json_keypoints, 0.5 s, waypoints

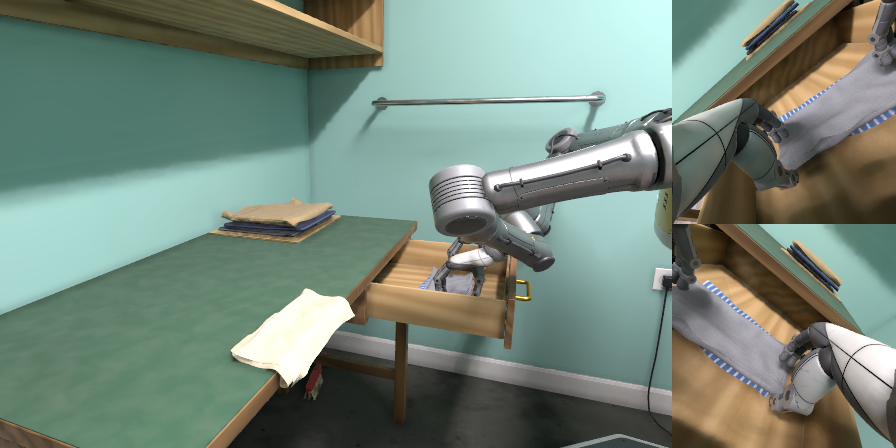R 556 -202 706, 13 2 -99, 98 17 13, 54, tips 13 16 134, 25 86 135, 7 86 135, -11 86 131. L 527 15 706, 12 1 -99, -99 -11 -12, 54, tips 13 -16 134, 24 -86 135, 6 -86 135, -11 -86 131. Base. Camera 265 1093 1171, 48 -84 -25, -87 -50 -1
{"right": {"points": [541.0, -204.5, 824.8, 520.3, -208.3, 701.0, 592.4, -195.5, 710.6], "thumb": [12.9, 15.9, 133.8], "index": [24.7, 86.0, 134.9], "middle": [6.7, 86.0, 135.4], "ring": [-11.4, 86.2, 131.4]}, "left": {"points": [511.7, 13.6, 825.0, 490.1, 11.4, 701.3, 563.0, 19.2, 710.5], "thumb": [12.8, -15.6, 134.0], "index": [24.3, -85.7, 135.3], "middle": [6.4, -85.6, 135.1], "ring": [-11.3, -86.1, 131.0]}, "base": [0.0, 0.0, 0.000]}

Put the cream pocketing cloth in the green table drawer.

{"right": {"points": [537.3, -205.0, 890.8, 526.1, -207.6, 765.7, 597.6, -194.8, 781.1], "thumb": [12.9, 15.7, 133.9], "index": [24.7, 86.6, 134.8], "ring": [-11.4, 86.3, 131.9]}, "left": {"points": [506.7, 14.2, 890.2, 495.4, 12.5, 765.2, 567.1, 20.2, 780.4], "thumb": [13.0, -15.7, 134.1], "index": [24.6, -86.4, 134.9], "middle": [6.4, -85.4, 135.0], "ring": [-11.2, -85.9, 131.6]}, "base": [-0.1, 0.0, 0.000]}
